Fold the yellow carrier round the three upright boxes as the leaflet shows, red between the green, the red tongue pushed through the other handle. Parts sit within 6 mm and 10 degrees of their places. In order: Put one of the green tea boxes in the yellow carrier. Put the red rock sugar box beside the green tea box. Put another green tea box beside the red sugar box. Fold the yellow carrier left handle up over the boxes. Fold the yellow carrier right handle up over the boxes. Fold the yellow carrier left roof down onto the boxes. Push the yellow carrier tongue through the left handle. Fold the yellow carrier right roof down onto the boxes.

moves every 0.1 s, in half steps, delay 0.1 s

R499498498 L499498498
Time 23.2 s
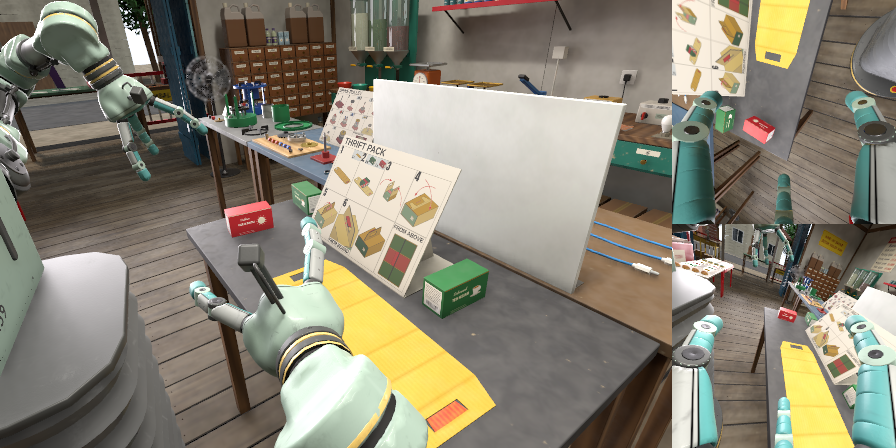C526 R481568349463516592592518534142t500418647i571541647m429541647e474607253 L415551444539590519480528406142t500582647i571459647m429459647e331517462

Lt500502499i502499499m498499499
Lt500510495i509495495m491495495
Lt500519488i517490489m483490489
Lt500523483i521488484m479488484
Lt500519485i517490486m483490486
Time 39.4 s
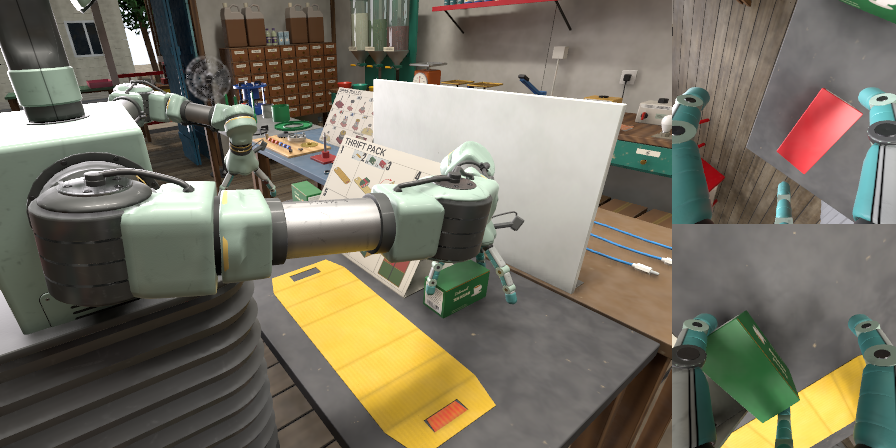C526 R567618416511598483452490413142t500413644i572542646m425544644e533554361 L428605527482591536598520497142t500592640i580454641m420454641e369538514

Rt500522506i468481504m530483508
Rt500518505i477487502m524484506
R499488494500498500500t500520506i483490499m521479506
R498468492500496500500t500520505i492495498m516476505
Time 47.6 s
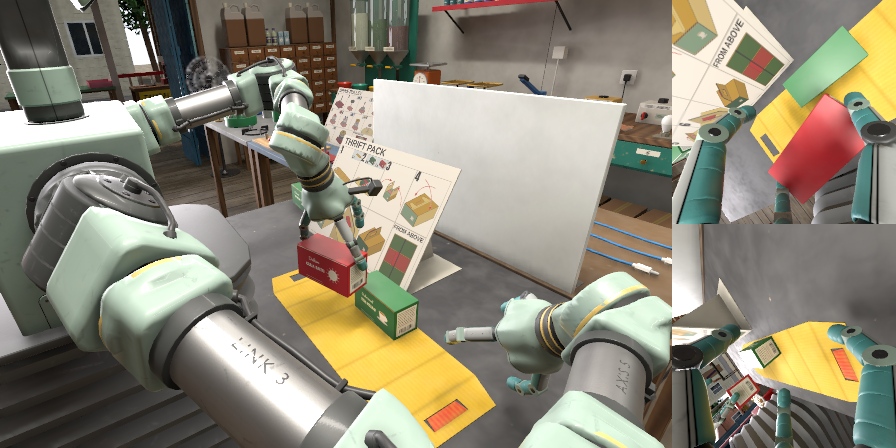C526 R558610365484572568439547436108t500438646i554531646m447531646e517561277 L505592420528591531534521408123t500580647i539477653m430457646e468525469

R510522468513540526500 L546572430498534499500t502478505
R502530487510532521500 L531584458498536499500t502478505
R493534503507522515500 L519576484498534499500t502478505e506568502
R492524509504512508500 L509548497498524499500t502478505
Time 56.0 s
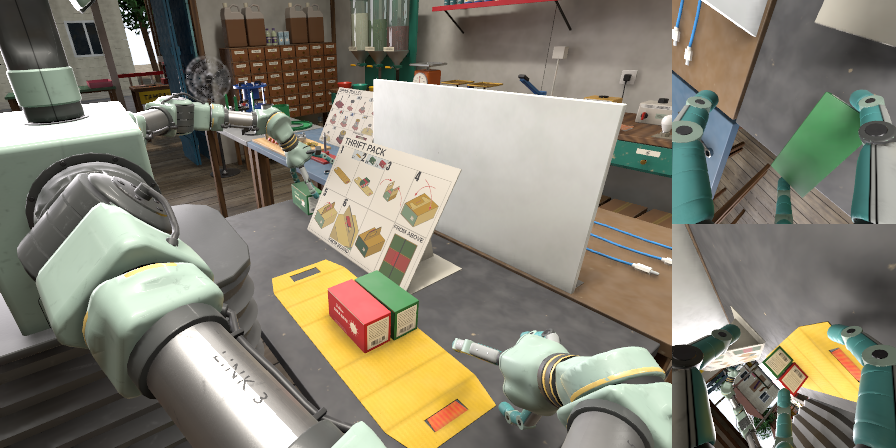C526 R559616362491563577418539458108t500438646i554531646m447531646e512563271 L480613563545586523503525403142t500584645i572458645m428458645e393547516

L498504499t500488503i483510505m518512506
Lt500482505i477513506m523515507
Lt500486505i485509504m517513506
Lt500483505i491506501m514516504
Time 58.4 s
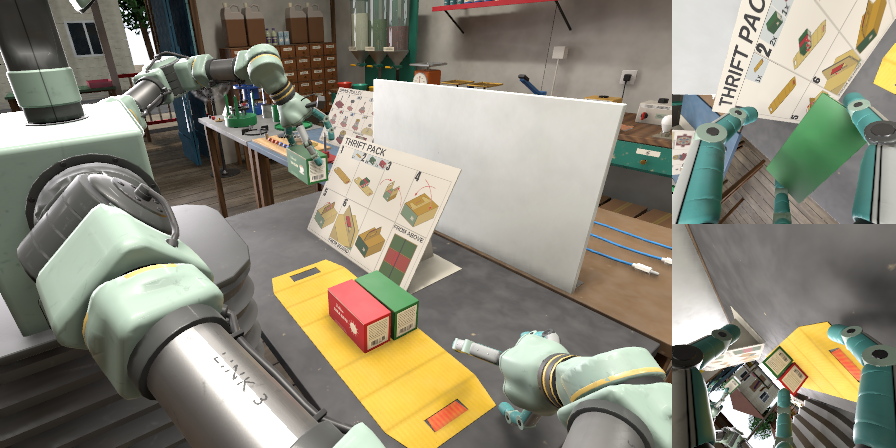C526 R559616362491563577418539458108t500438646i554531646m447531646e512563271 L487569506545586526506526404119t500579646i537479651m433457646e395523514

L512498355t502477505
L512496355499498502500t502477505m520532504
L512498355t502477505
L512498355t502477505
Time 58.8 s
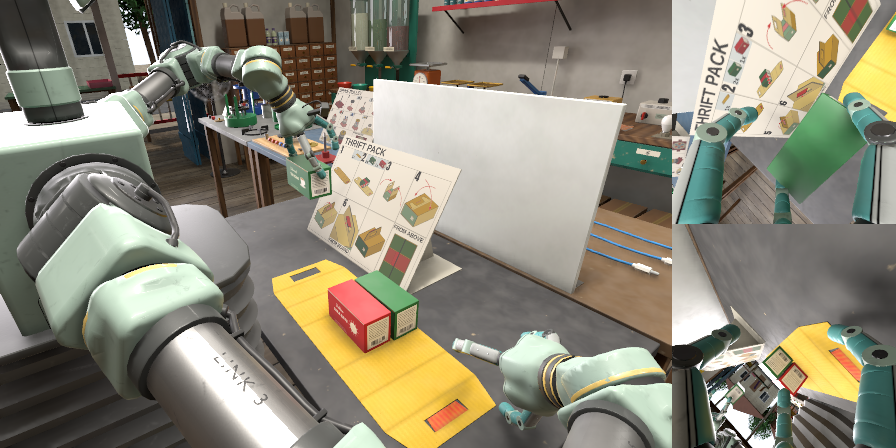C526 R559616362491563577418539458108t500438646i554531646m447531646e512563271 L490569481544586526506526404119t500579646i537479651m432457646e409516510

L514498357t502477505
L511498357498500499500t502477505
L511498357t502477505
L511498357t502477505
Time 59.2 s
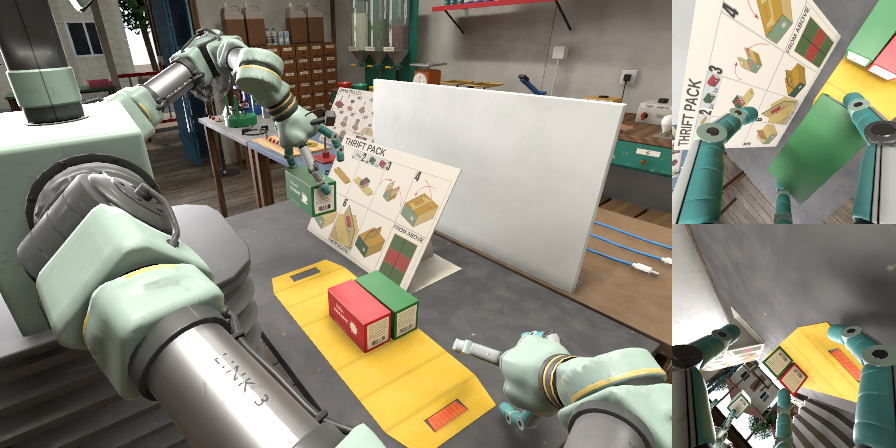C526 R559616362490563577418539458108t500438646i554531646m447531646e512563271 L493569457544586526507526404119t500579646i537479651m431458645e430510500

L511498357t502477505
L511496357500498500500t502477505
L511498357t502477505
L511502357t502477505
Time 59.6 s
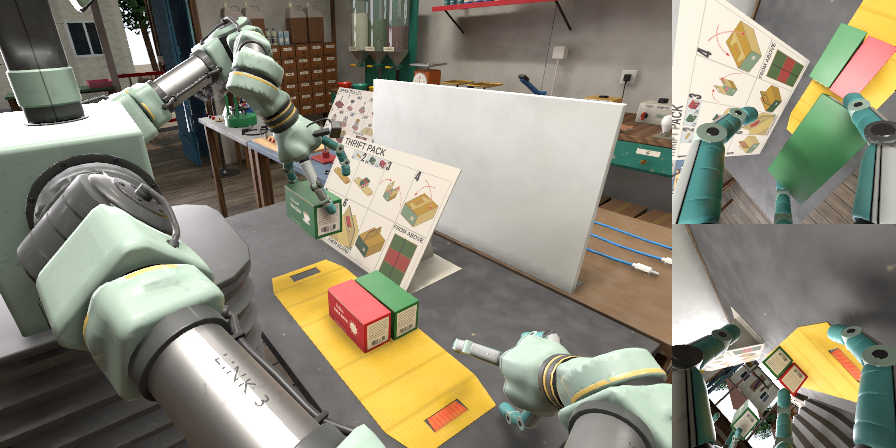C526 R559616362490563577418539458108t500438646i554531646m447531646e512563271 L496569433544586526507525404119t500579646i537479651m431458645e450505483

L512518363t502477505
L510544373t502477505
L507576398t502477505e574558400
L506606429t502477505
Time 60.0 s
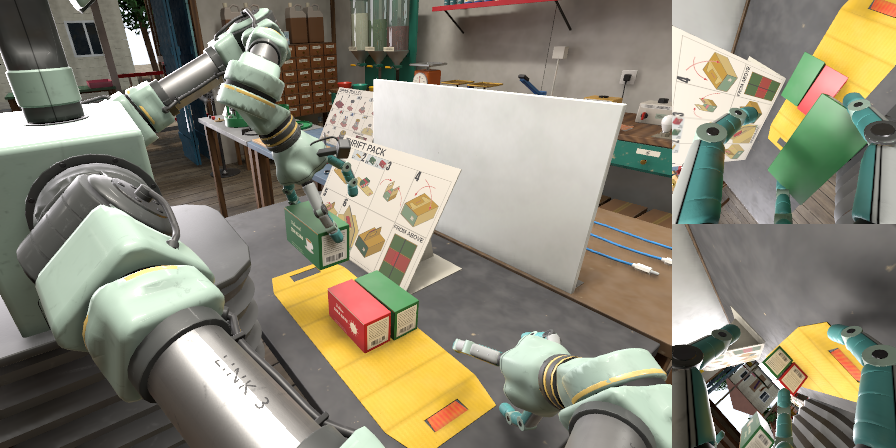C526 R559616361491563577418539458108t500438646i554531646m447531646e512563271 L499572409544586527508526404119t500579646i537479651m431458645e465504461

L502626458497500501500t502477505
L500634478t502477505
L497626491498500499500t502477505
L499606497t502477505
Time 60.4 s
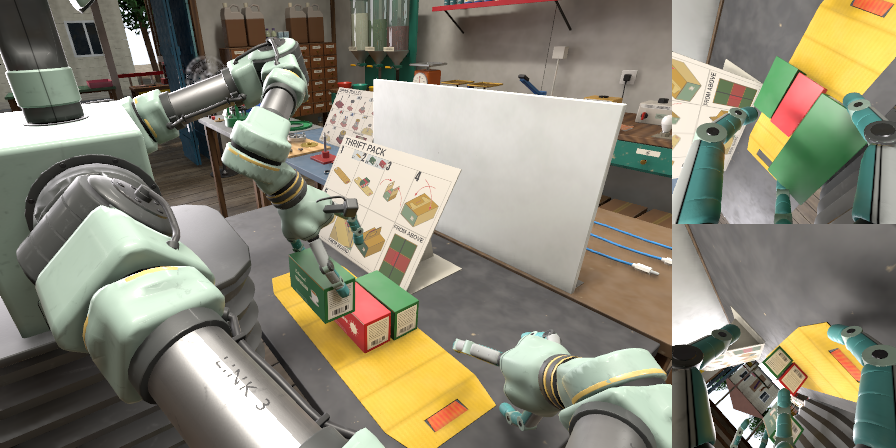C526 R559616362490563577418539458108t500438646i554531646m447531646e512563271 L500591399543586526509525404119t500579646i537479651m431458645e475518450

L502574501t502477505
L502540501t502477505m523531505
Lt502477505
Lt502477505
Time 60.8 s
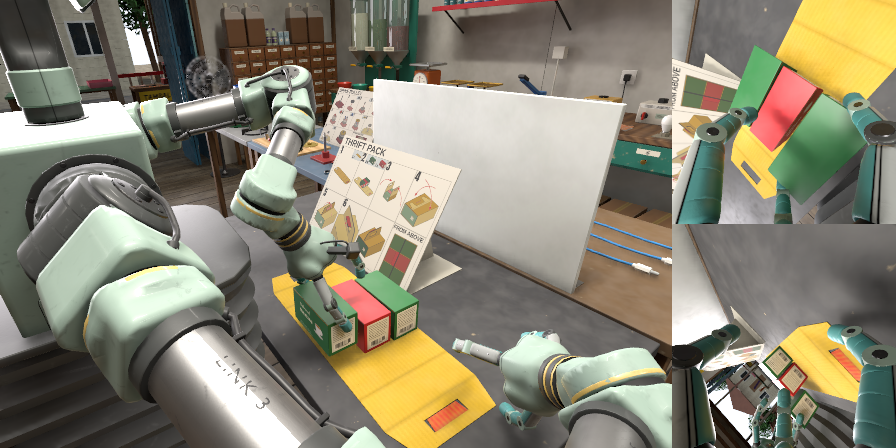C526 R559616362490563577418539458108t500438646i554531646m447531646e512563271 L501607399544586526509525404119t500579646i537479651m431458645e478528448

Lt502477505
Lt502477505
Lt502477505
L497496501500498500500t502477505
L501504503498500499500t502477505
L505516506498502496500t502477505
L509528508t502477505
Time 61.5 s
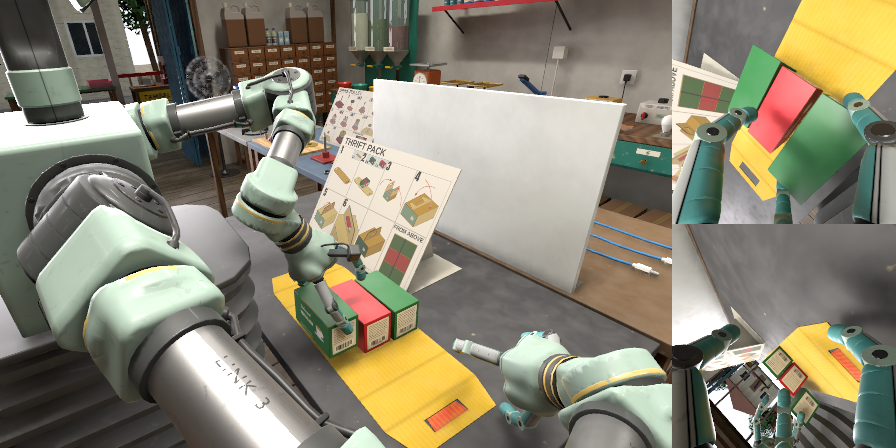C526 R559616362491563577418539458108t500438646i554531646m447531646e512563271 L501607399544586526509525404119t500579646i537479651m431458645e478529448

L512532508498502496500t502477505
L508530506t501489503m514513505
L502522504t500501500m500500501
L499514502t500501500i501499500m499500500
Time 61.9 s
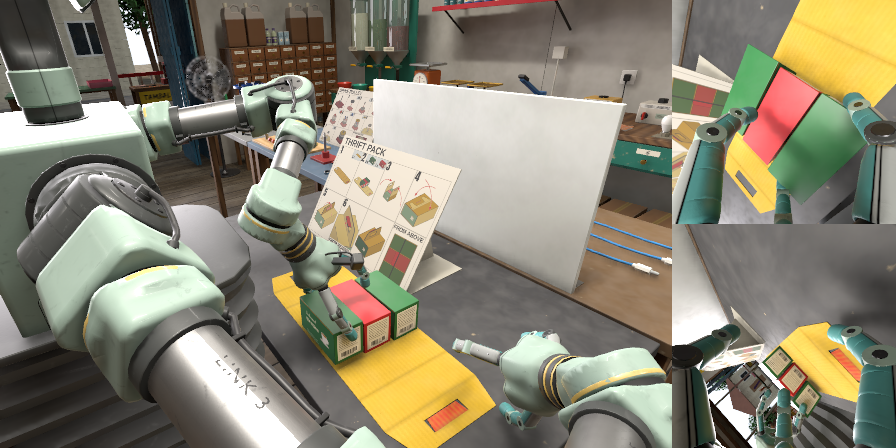C526 R559616362490563577418539458108t500438646i554531646m447531646e512563271 L503612400546585525508524403120t500579646i537479651m431458645e478533449

Lt500502500i503498499m497500500
Lt500502500i504497499m497501500
Lt500504500i507496498m494500498
Lt500508497i516491496m487497492
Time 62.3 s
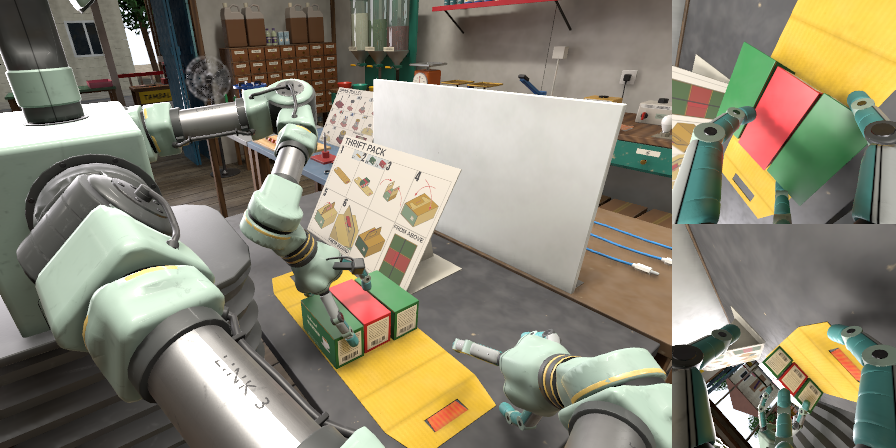C526 R559616362491563577418539458108t500438646i554531646m447531646e512563271 L503614400546585525508523403128t500584645i540477651m427454644e478534449

L497498501501500498500t500517488i526485496m479492484
L497498501t500517486i530483495m478490482e501510503
Lt500508493i527484492m490495492e501508503
Lt500498501m501500500
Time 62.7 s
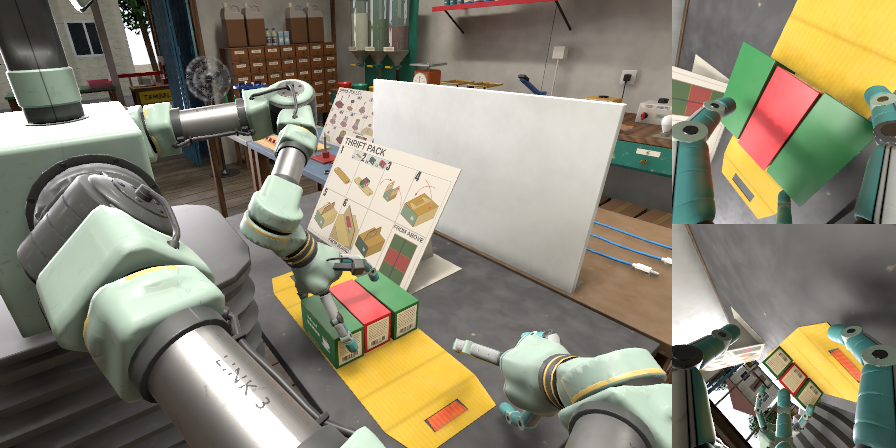C526 R559616362490563577418539458108t500438646i554531646m447531646e512563271 L503615400546585525508524403142t500599636i564463647m408448631e478535449

Lt500493505m505502503
Lt500492506m507503504
Lt500494504m506503504
L496498502m506503505
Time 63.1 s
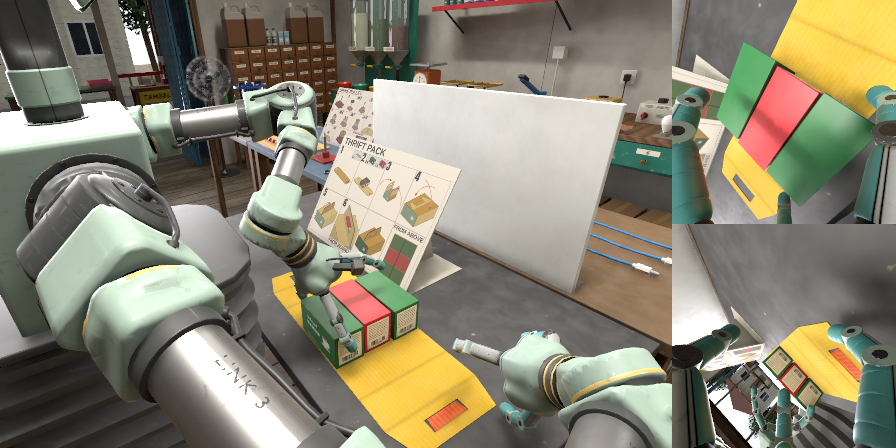C526 R559616362491563577418539458108t500438646i554531646m447531646e512563271 L503615400546585525508524403142t500596638i580454641m411449633e478535449

Lm506504505
Lm506503505
hold
hold
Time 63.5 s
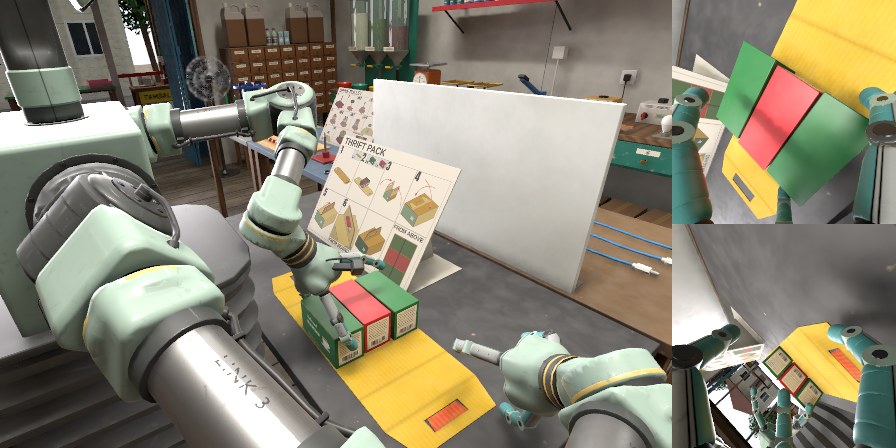C526 R559616362491563577418539458108t500438646i554531646m447531646e512563271 L503615400546585525508524403142t500592640i580454640m418453639e478535449

hold
L497472505497498501500
L494450513493494500500t500497502i496502503m504503503
L491438530480482501500t500490506i489506506m510506506
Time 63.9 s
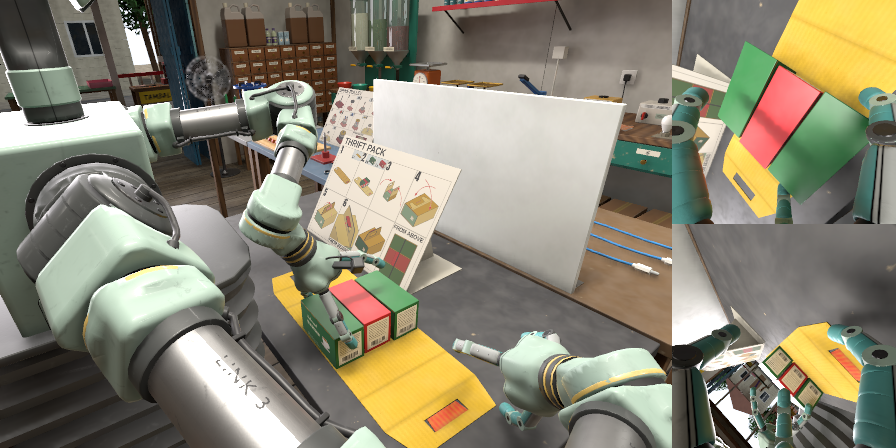C526 R559616362490563577418539458108t500438646i554531646m447531646e512563271 L503613401546585525509523403142t500592640i580454640m421454641e478535450

L486446549468470500500t500490506i489506506m510506505
L483466566457460502500t500490504i490506504m510506503
L478486577450452502500t500493501i492505501m509505501
L478500582447448503500t500494500i489507500m512507500
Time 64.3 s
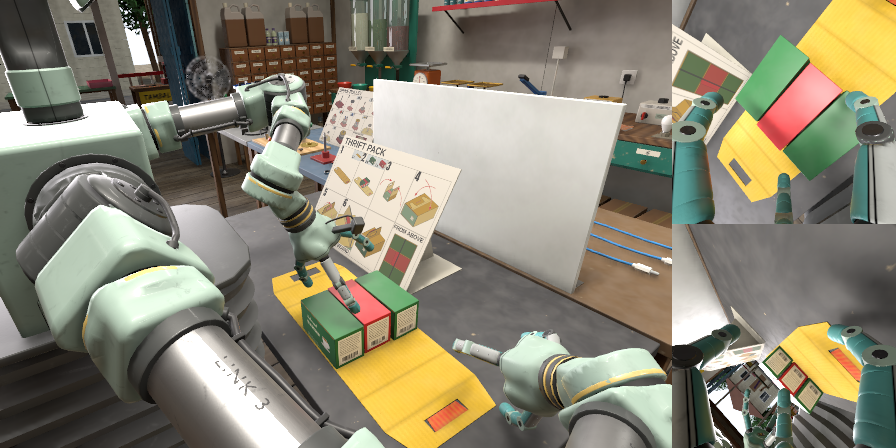C526 R559616362491563577418539458108t500438646i554531646m447531646e512563271 L501605409542589516525505403142t500580646i568460646m432461646e473533464

L477504583446448501500t500496500i490506500m511506500
L477506583446448501500t500494500i491505500m505503500
L475506585446448501500t500490500i495503500m504503500
L475506585446446501500t500490500i497502500m503502500
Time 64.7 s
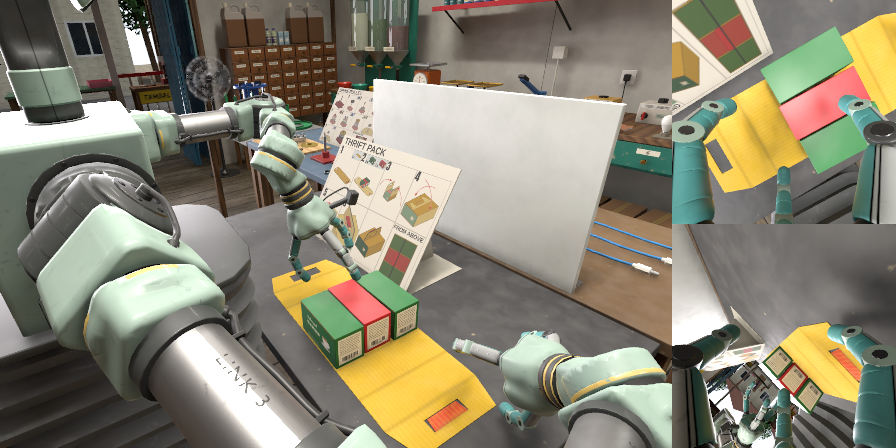C526 R559616362490563577418539458108t500438646i554531646m447531646e512563271 L497606422539592499553477419120t500573647i556467646m443467646e457545487

L475506585446446501500t500494500m502501500
L475506585444448503500t500498501i491505501m509505501
L475508585444448503500t500501500i499500500m501500500
L477508583446448501500t500499500i497502500m503502500
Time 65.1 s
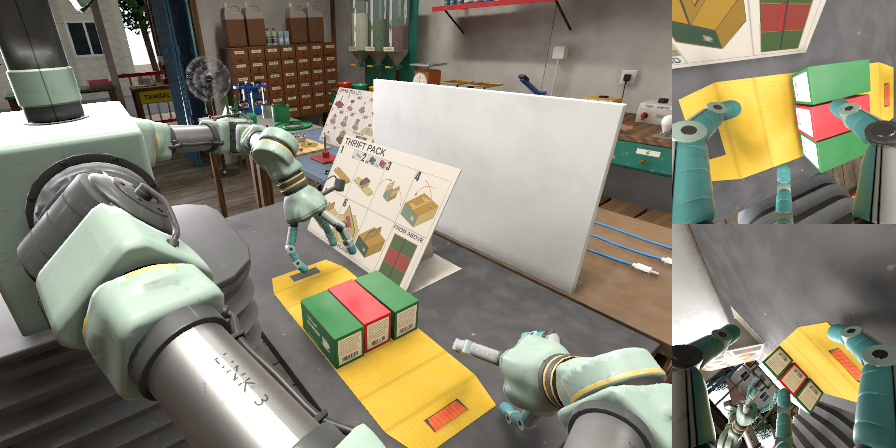C526 R559616362491563577418539458108t500438646i554531646m447531646e512563271 L494607436540590482575456450106t500565647i551470647m449470647e434559503

L477508583446448501500t500497500i503498500m497498500
L475506585446448501500t500497500
L475506585446448501500
L474508584446446501500
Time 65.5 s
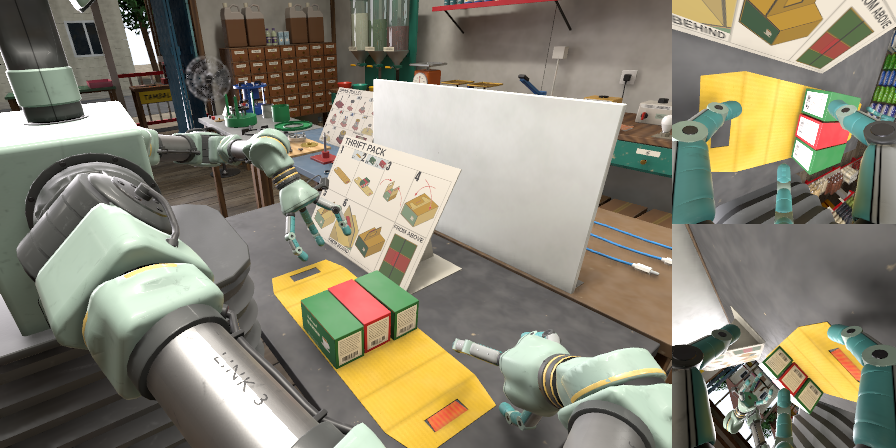C526 R559616362491563577418539458108t500438646i554531646m447531646e512563271 L490609449547582467585447490107t500563647i553469647m447469647e410569510

L475508582446446501500
L476510578446446501500
L480514571447450503500
L489532544454458503500
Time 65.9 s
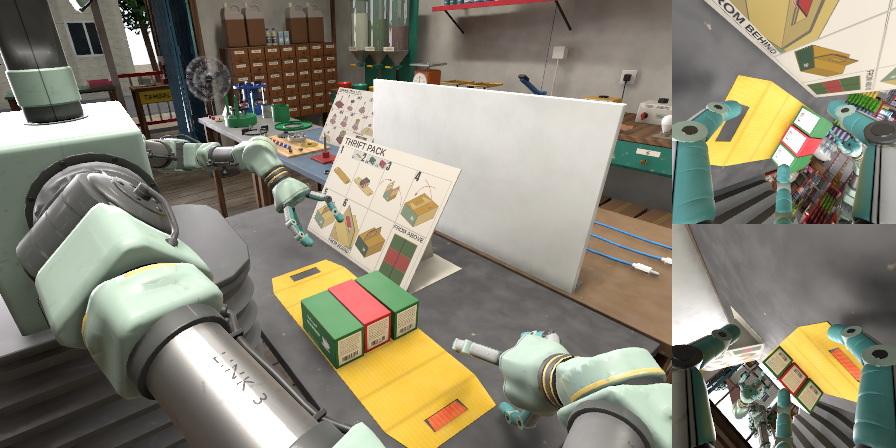C526 R559616362491563577418539458108t500438646i554531646m447531646e512563271 L486610463558571459581452533108t500562647i553469647m447469647e388573511

L499544516467468502500
L502538497480480501500
L502520497
L499506497
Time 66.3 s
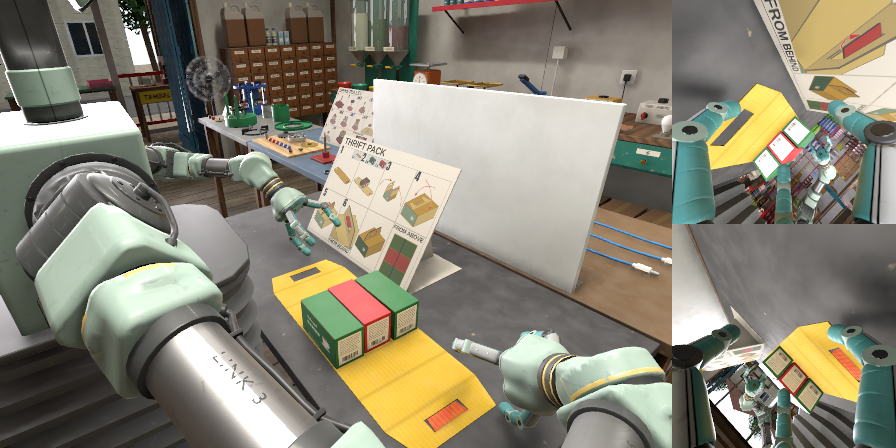C526 R559616362491563577418539458108t500438646i554531646m447531646e512563271 L486616466565563458574461555108t500562647i553469647m447469647e380577509

hold
hold
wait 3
L499496497
hold
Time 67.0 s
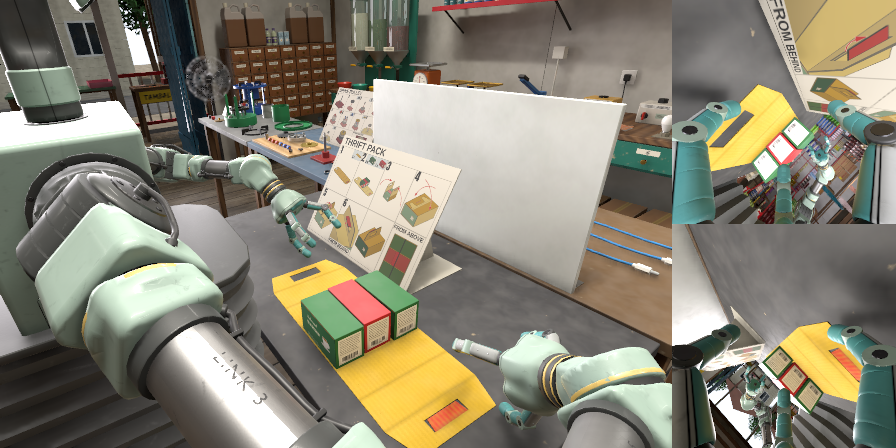C526 R559616362491563577418539458108t500438646i554531646m447531646e512563271 L486617466565563458573462556108t500562647i553469647m447469647e380578508

hold
hold
R493510503 L502508497501502498500
R491520506 L507518493
R489526509 L508524488
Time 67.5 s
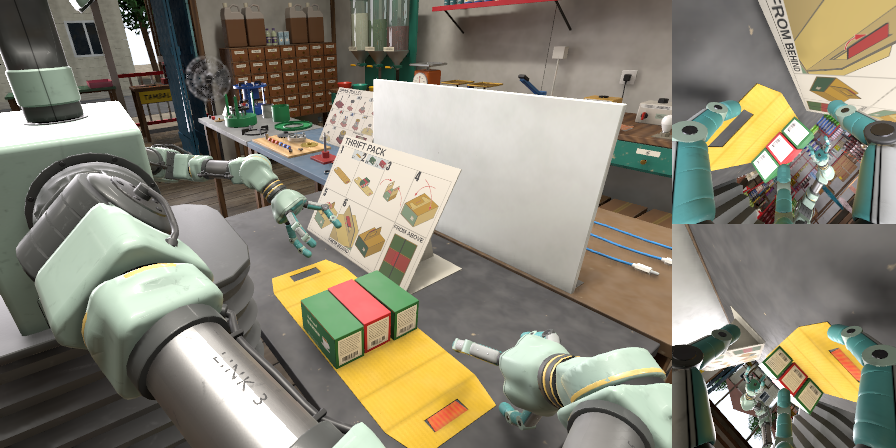C526 R559616362491563577418539458108t500438646i554531646m447531646e512563271 L487617466565563458573461556108t500562647i553469647m447469647e380579508

R490520510 L508522488
R488512514 L507512486
R486502517 L508504481498500499500
R488490514504500501500 L504490483498500496500i502499500
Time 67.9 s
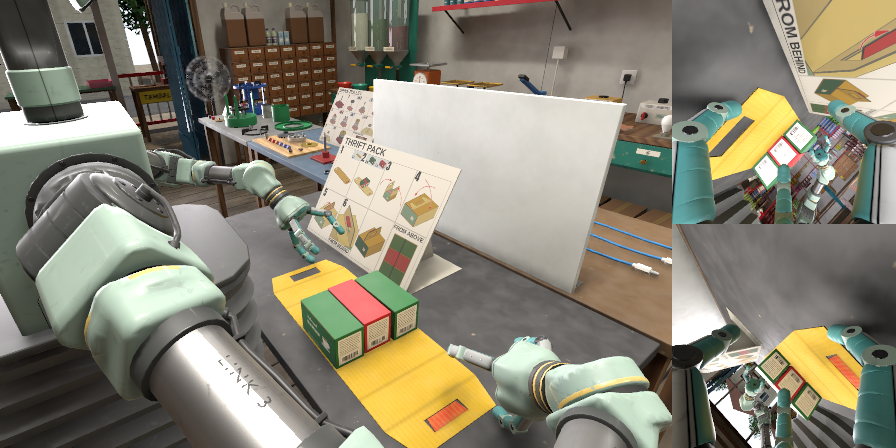C526 R558620364491563577418539458108t500438646i553531646m447531646e512565272 L489621464565563458574461555107t500562647i552470647m447469647e382581507

R493476507509500501500 L500476490496500492500
R494464501518500502500 L496464495490500486500i501498500
R495452494525500503500 L491454499485500480500i498498500
R494444491534500504500i494499501 L486448500480500472500i495499500
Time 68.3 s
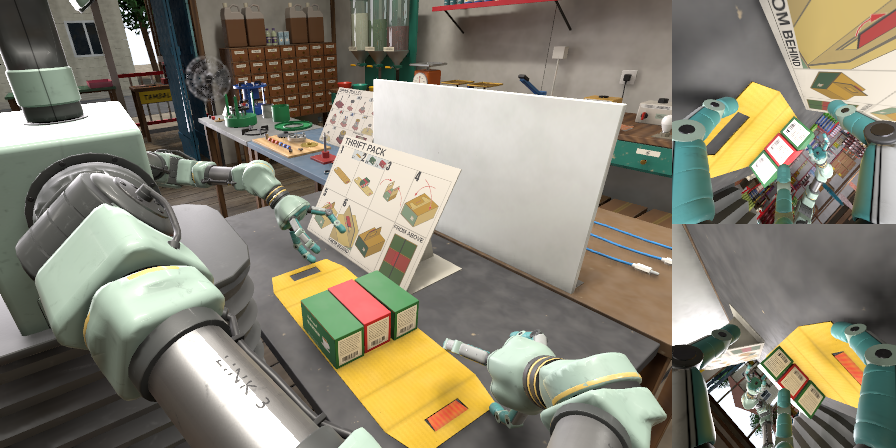C526 R557618365490560579418540459111t500438646i558532646m447531646e512565272 L489618462567560457572459556111t500562647i558469646m447469647e382582507

R492440490540500506500 L484442501477500467500
R491436489546500507500i491499502 L484436499474500463500i491500501
R491434492549500507500i490499502 L487432498472500459500i490501501
R491432492551502506500i497499500 L489432495471500458500i491501501
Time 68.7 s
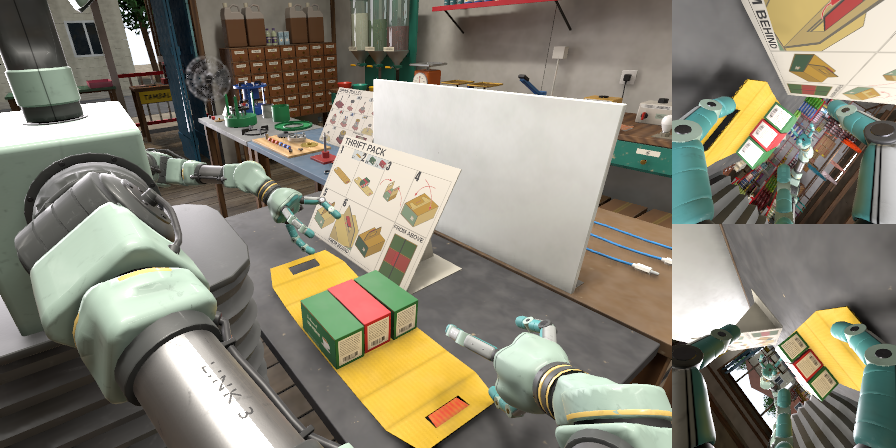C526 R556608363489543589417545468109t500438646i555532646m447531646e509564268 L487609462575543450566454560111t500562647i558467646m447469647e374581506

R488430496550502505500i501500499 L492432490471500458500
R482430505547498506500i503500499 L498430482472502459500i495501501
R478430514543494505500i502500500 L505430475476504464500
R475434526534492504500 L522432471480508472500i498500501
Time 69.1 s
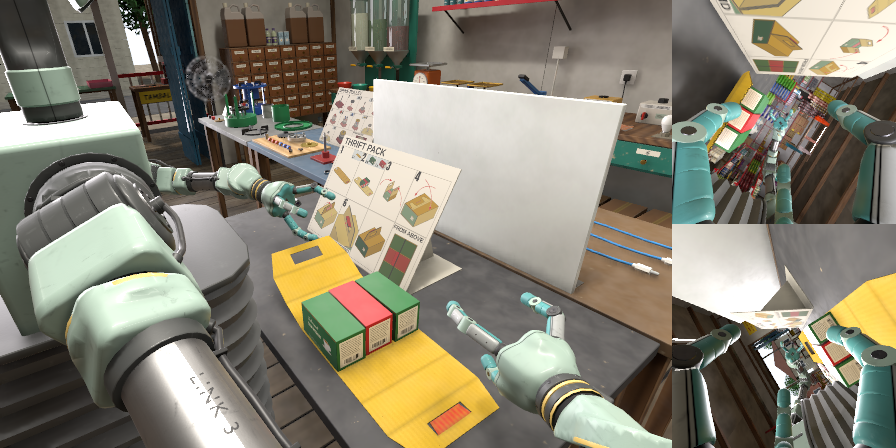C526 R554597363488516598415549482107t500438646i553531646m447531646e506566266 L486597461582516445555450567107t500562647i551469647m447469647e368587501

R475438533522490503500 L536438472486510481500
R481456528 L532456481i501500500
Li501501500
L504490498498502499500i501501500
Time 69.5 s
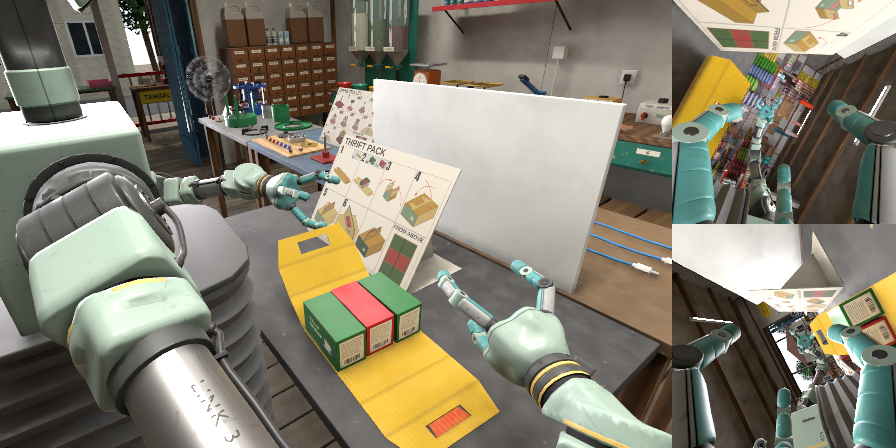C526 R550586368483501599415550485108t500438646i554531647m447531646e506569267 L491586456581501441551450569107t500562647i551468647m447469647e374595498

Li501501500
R496496499 Li501501500
L498496499
Li501501500
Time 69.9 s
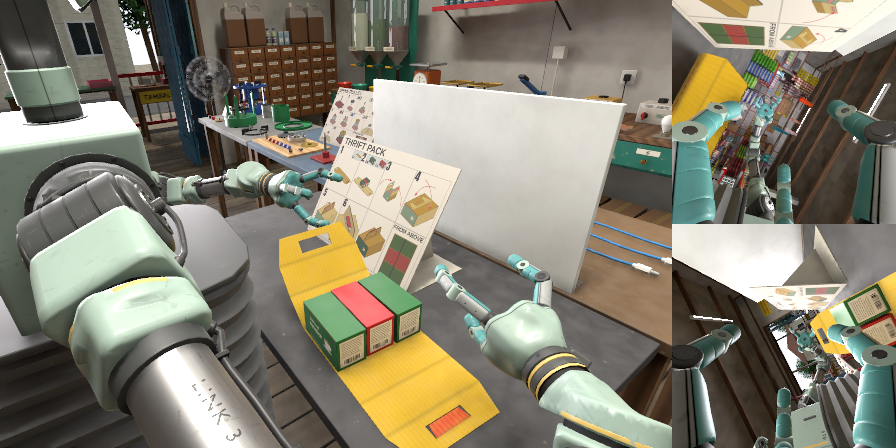C526 R550585368483500598415550485108t500438646i554531647m447531646e506569267 L492585456580500440552450569108t500562647i553469647m447469647e375595498

hold
R498498499
hold
Li500500499
Li499500499
hold
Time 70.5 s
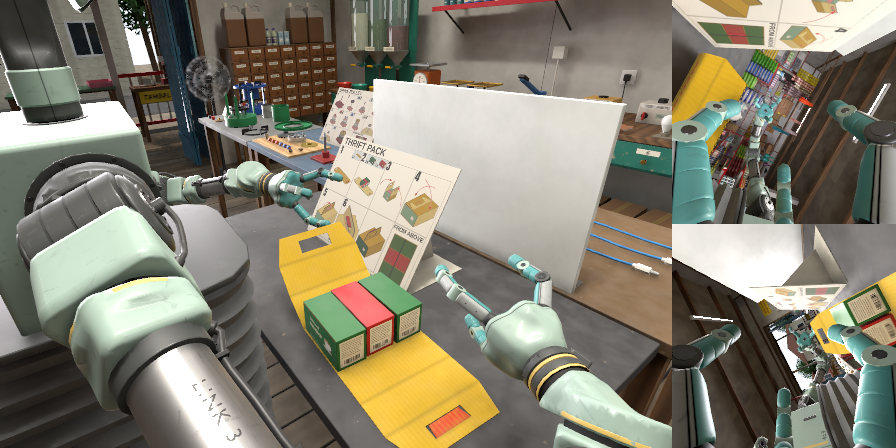C526 R550585368483501598415550485108t500438646i554531647m447531646e506569268 L492585456580500440552450569109t500562647i555469647m447469647e375595498

Li498500500
hold
R503502492496500499500
R515512479485502497500 Li498499501
R528524466473502496500
R536534459465504495500
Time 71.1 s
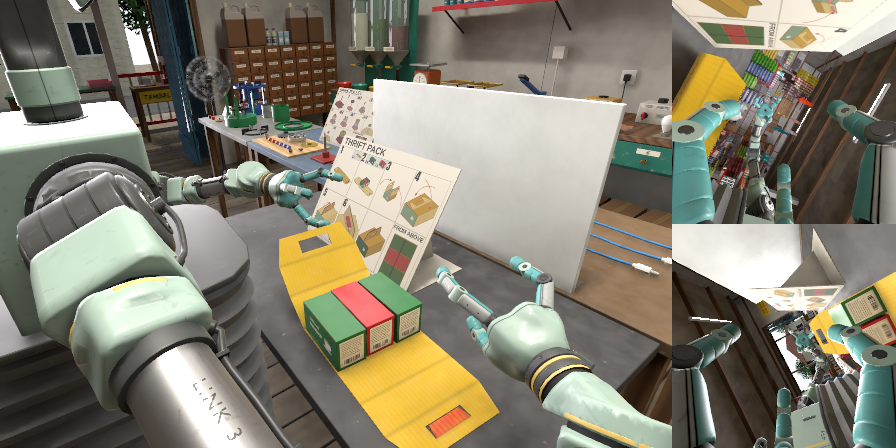C526 R551586367483503598415550483108t500438646i554531647m447531646e506568267 L492585456580500440552450569109t500562647i555469646m447469647e375595498

R536540459462504496500
R532546464460506494500 Li498500500
R525554471458506493500
R515560481458506493500
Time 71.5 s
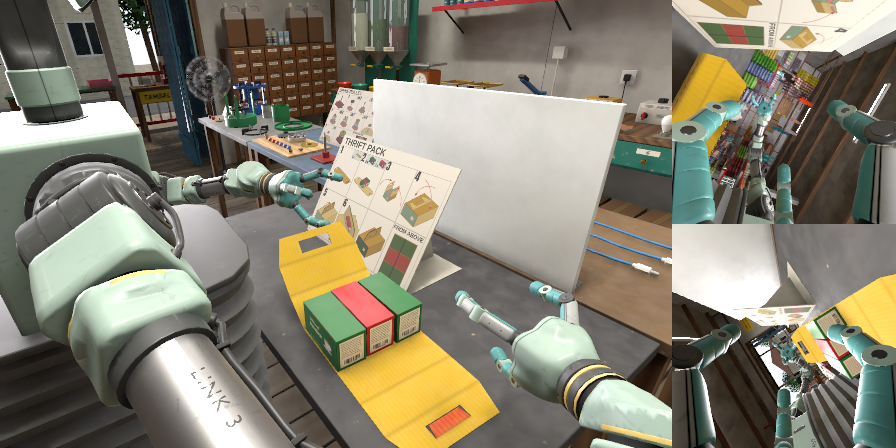C526 R557594361485524596416548475108t500438646i554531647m447531646e508564267 L492585456580500440552450569108t500562647i554469647m447469647e375595498

R508566488457504495500
R501572496457504495500
R497572501460504494500
R496568502463504494500
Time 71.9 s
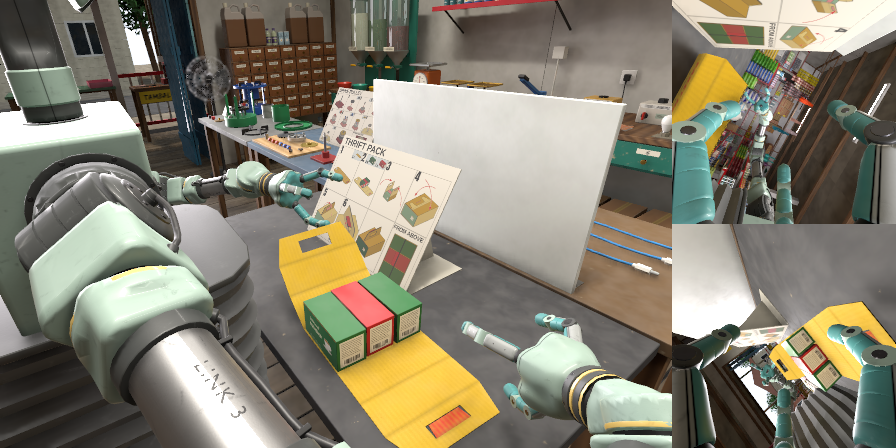C526 R560606358489547588416543466108t500438646i554531647m447531646e509562268 L492585456580500440552450569108t500562647i554469647m447469647e375595498

R498556503470504494500
R495546504
R494534505491502499500
R492526509
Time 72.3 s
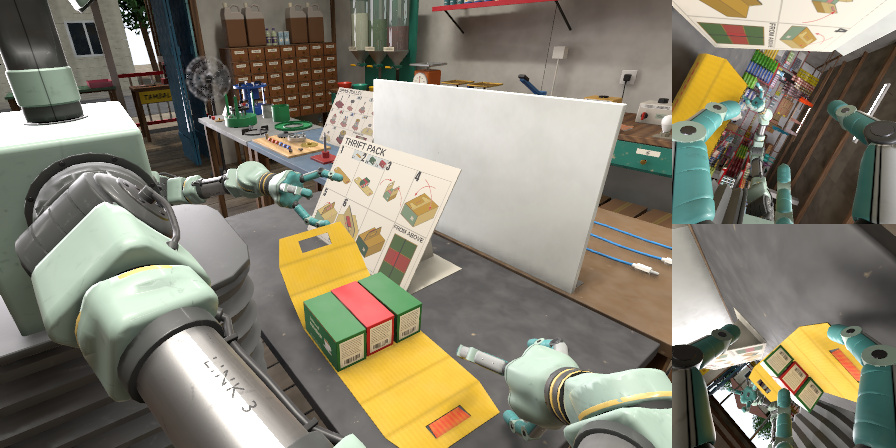C526 R560617358492562578417539461108t500438646i554531647m447531646e510563269 L492585456580500440552450569108t500562647i554469647m447469647e375595498

R490516510 Li500500501
R489508516
R487494515503500499500
R489482512507500500500i502502500 Li499500500
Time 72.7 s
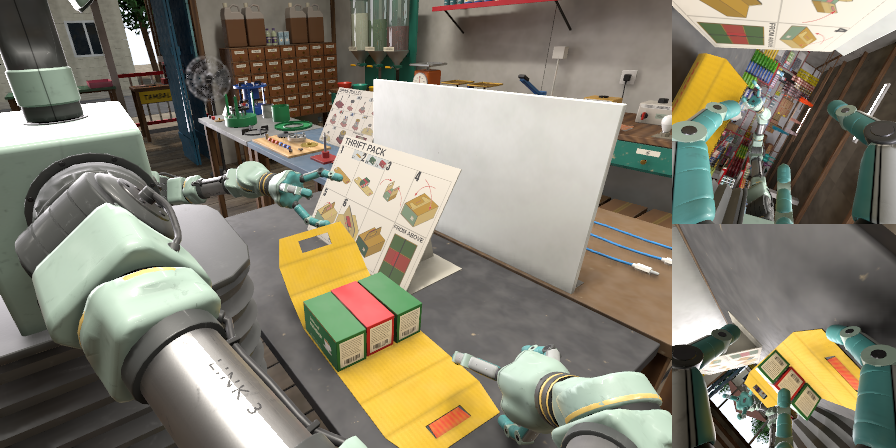C526 R558621360493563577417539461107t500438646i552530647m447531646e510565270 L492585456580500440552450569108t500562647i554469647m447469647e375595498

R493468503513500502500
R496458495520500502500i501501500
R495450489528500502500
R495444487535500502500
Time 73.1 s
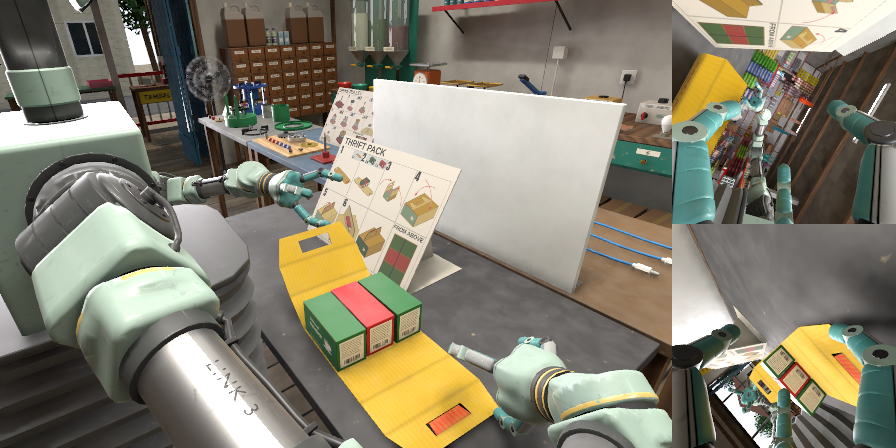C526 R557617361492558581416540463109t500438646i556532647m447531646e510564269 L492585456580500440552450569108t500562647i553469647m447469647e375595498

R494440488541500504500i497500500 Li500501499
R492436490545500505500
R490432493548500504500i496499500
R487430498551500504500i495499500
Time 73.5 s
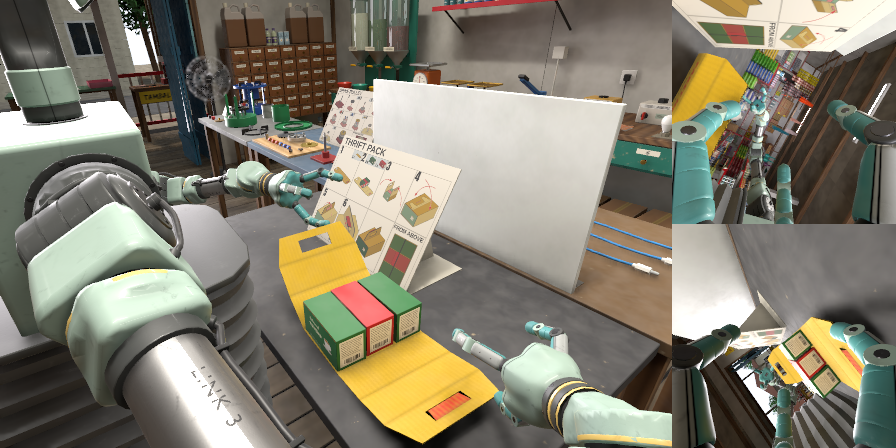C526 R557607359491540591416546472110t500438646i557532646m447531646e507564266 L492585456580500440552450569108t500562647i553469646m447469647e375595498

R482430505548498504500
R477432516545496505500i497500501 Li501500500
R476432525537494503500i500500501e501516506
R472434534527492504500i501500500
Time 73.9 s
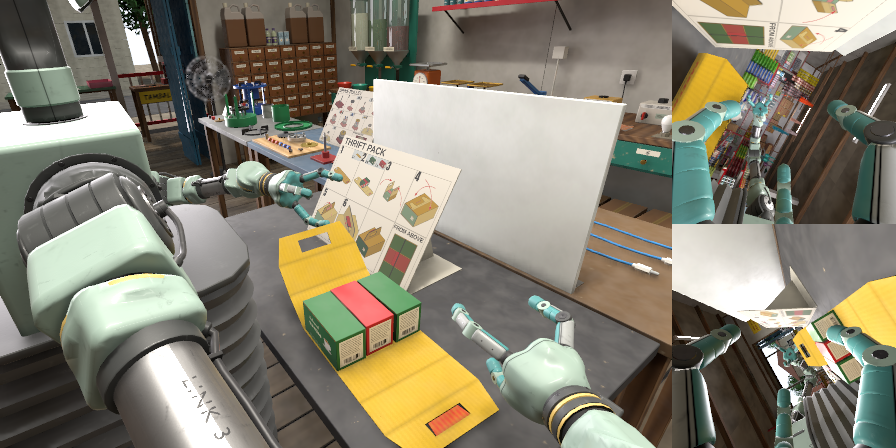C526 R555595360490513599415550484107t500438646i552531646m447531646e504566265 L492585456580500440552450569108t500562647i554469646m447469647e375595498

R476446532518492502500
R484466520509494501500i501500500 Li500499501
hold
R496494502
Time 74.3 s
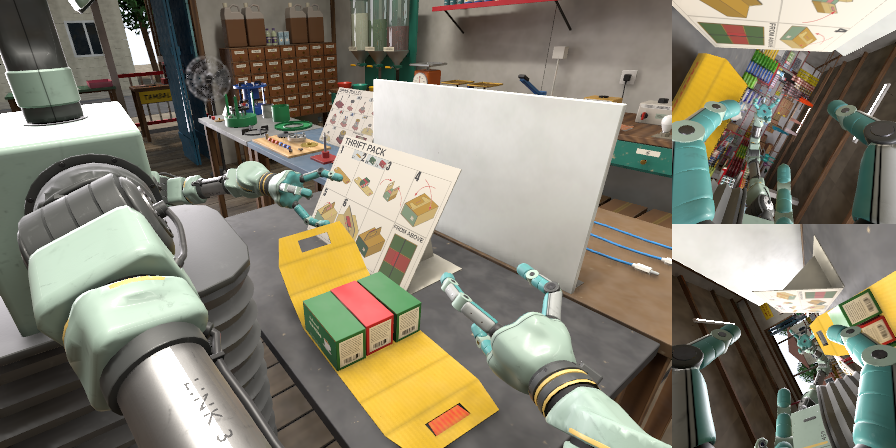C526 R551586365485500599414550487108t500438646i553531646m447531646e505567265 L492585456580500440552450569109t500562647i555469646m447469647e375595498

hold
hold
R510510490489500498500
R522522481478502497500
R534534472468502497500
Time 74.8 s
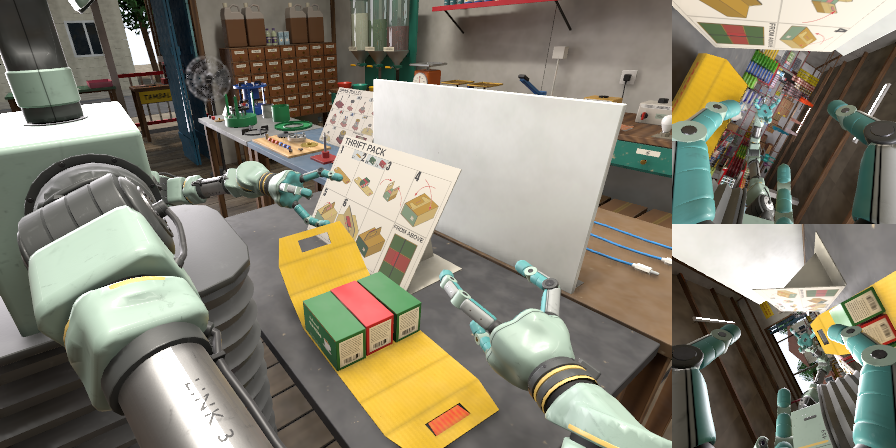C526 R551586365485501599414550486108t500438646i554531647m447531646e505567266 L492585456580500440552450569108t500562647i554469647m447469647e375595499

R538540470462502496500 Li500499500
R534548472460504494500
R528552478458504493500
R516560484457504495500
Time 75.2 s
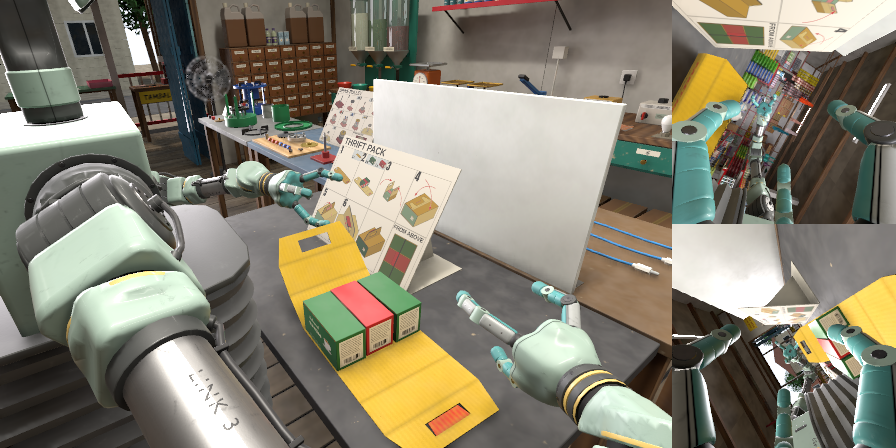C526 R557593360486521597415548477108t500438646i554531647m447531646e507564267 L492585456580500440552450569108t500562647i554469647m447469647e375595498

R508564491457504495500
R502568497457504495500
R499568502460502494500
R496564502462502496500
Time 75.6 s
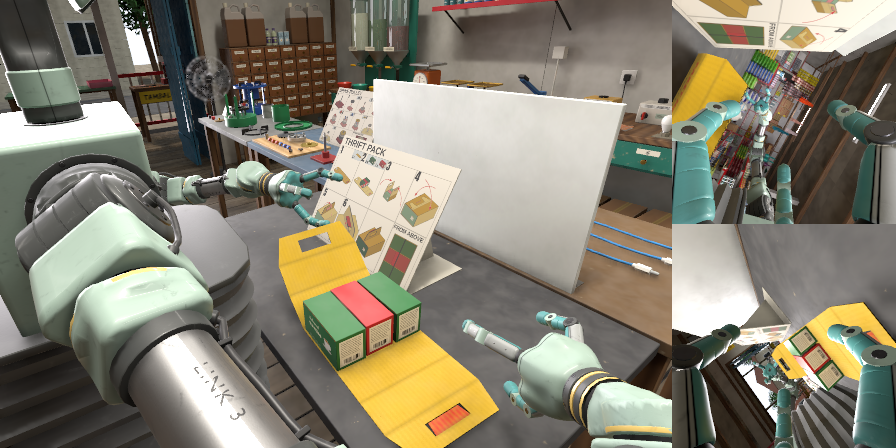C526 R560605358489544589416544468108t500438646i554531647m447531646e509563268 L492585456580500440552450569108t500562647i554469647m447469647e375595499

R496560502465502495500
R495550504476502496500
R492538509
R492528509
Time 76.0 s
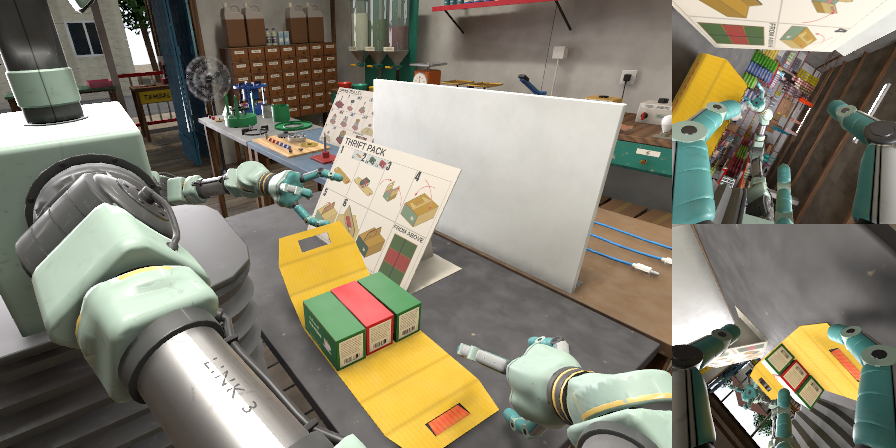C526 R560616358491561579417539460108t500438646i554531647m447531646e510563270 L492585456580500440552450569108t500562647i554469647m447469647e375595498

R492522509 Li500499499
hold
hold
Ri502501500
